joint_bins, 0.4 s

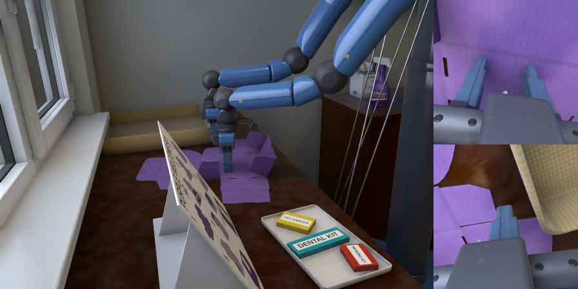R joints -3 26 61 0 -87 7, 588 -189 39, 1 0 -100, -6 -100 0, 0. L joints -21 26 57 0 -83 18, 550 36 15, 1 0 -100, -5 -100 0, 50. Torso joints 718. Base. Camera 596 1161 503, -1 -94 -34, -100 3 -5

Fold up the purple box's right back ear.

129 135 105 130 143 126 0 128 128 127 128 128 128 137 128 128 128 128
